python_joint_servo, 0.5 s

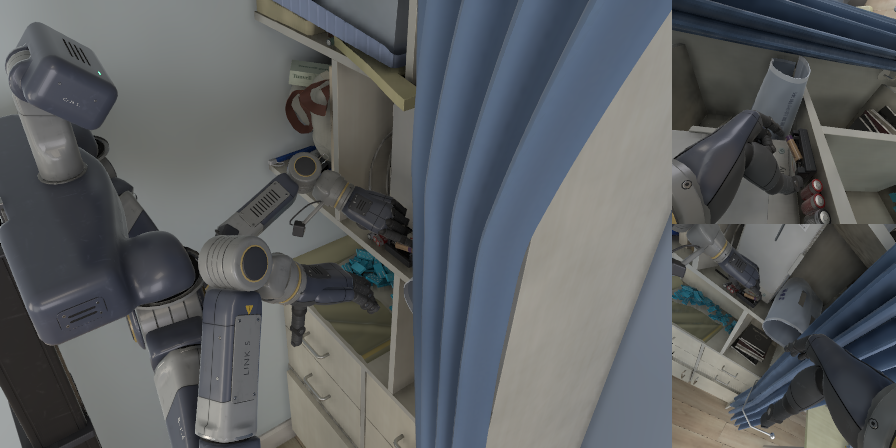R joints 99 76 -28 136 100 -104 30, 288 -314 133, 14 0 -99, 99 0 14, 96, tips 15 -12 123, 21 106 124, 4 106 125, -13 107 122, -28 104 102. L joints -65 66 67 84 -4 -75 -107, 581 -138 42, 67 -21 -71, 1 96 -28, 47, tips 15 -4 124, 15 -89 126, 7 -43 74, -10 -40 66, -21 -39 60. Torso joints 736. Camera -62 -853 778, 45 67 -59, 82 -57 -2
right.servo_j([1.730, 1.324, -0.496, 2.379, 1.743, -1.823, 0.530])
right.gripper.move(0.096)
right.move_thumb(0.015, -0.012, 0.123)
right.move_index(0.021, 0.106, 0.124)
right.move_middle(0.004, 0.106, 0.125)
right.move_ring(-0.013, 0.107, 0.122)
right.move_little(-0.028, 0.104, 0.102)
left.servo_j([-1.134, 1.155, 1.164, 1.466, -0.068, -1.316, -1.863])
left.gripper.move(0.047)
left.move_thumb(0.015, -0.004, 0.124)
left.move_index(0.015, -0.089, 0.126)
left.move_middle(0.007, -0.043, 0.074)
left.move_ring(-0.010, -0.040, 0.066)
left.move_little(-0.021, -0.039, 0.060)
torso.move(0.736)

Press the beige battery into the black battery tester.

left.servo_j([-1.139, 1.151, 1.164, 1.459, -0.066, -1.302, -1.859])
left.gripper.move(0.045)
left.move_thumb(0.015, -0.007, 0.124)
left.move_index(0.015, -0.088, 0.126)
left.move_little(-0.021, -0.039, 0.059)
